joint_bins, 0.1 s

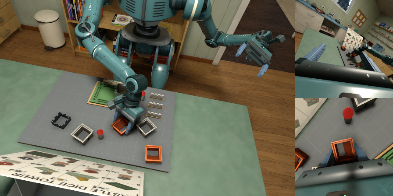R joints 74 -4 -84 52 -127 85 90, 589 11 838, 29 -18 -94, -53 -85 0, 59. L joints -26 30 68 117 -64 71 -30, 324 469 1057, 89 -45 -7, -40 -85 36, 110. Torso joints 373. Base. Camera 982 109 1520, -64 -2 -77, -16 98 10

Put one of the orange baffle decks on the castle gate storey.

129 129 129 130 129 130 128 124 128 128 128 128 128 128 128 255 128 128 128 128
